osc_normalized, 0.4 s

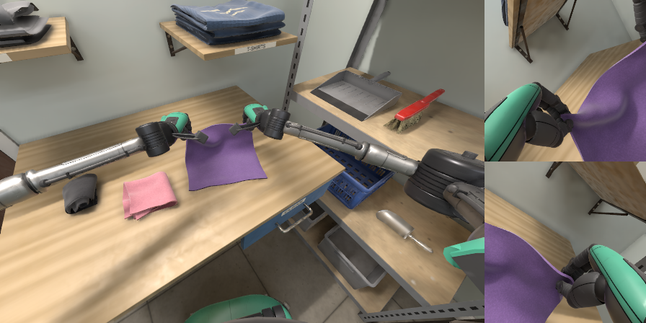R 649 -158 909, 41 3 -91, 91 7 41, 0, tips 19 45 122, 21 58 127, 4 51 123, -13 48 122, -28 50 109. L 638 54 911, 40 -9 -91, -89 18 -41, 0, tips 17 -46 121, 19 -61 126, 5 -50 122, -13 -50 122, -28 -52 110. Base. Head -12 42. Camera 125 -17 1319, 65 -16 -74, -21 -98 2

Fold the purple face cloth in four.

[-0.256, -0.019, -0.053, 0.005, -0.105, -0.045, 1.00, 0.000, 0.000, 0.000, 0.000, 0.000, 0.000, 0.000, 0.000, 0.000, 0.000, 0.000, 0.000, 0.000, 0.000, 0.000, -0.216, -0.014, -0.054, -0.021, -0.110, -0.037, 1.00, 0.000, 0.000, 0.000, 0.000, 0.000, 0.000, 0.000, 0.000, 0.000, 0.000, 0.000, 0.000, 0.000, 0.000, 0.000, 0.000, 0.000, 0.000, 0.000, 0.000]
